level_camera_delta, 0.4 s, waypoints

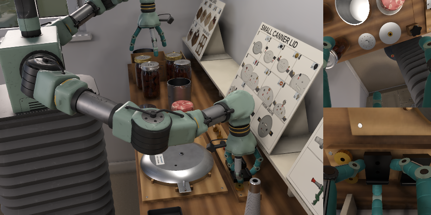R 217 644 864, 11 99 1, 39 -6 92, 45, tips 0 -30 146, 27 16 146, -25 15 146. L -65 374 1376, 0 100 0, 29 0 -96, 142, tips 0 82 147, 71 -41 147, -71 -41 147. Base. Camera 673, -2 43 90, 100 5 0

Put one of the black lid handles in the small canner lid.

R481478497501500494483t500512495i483490493m516491494 L500500500500500500500 B500500500
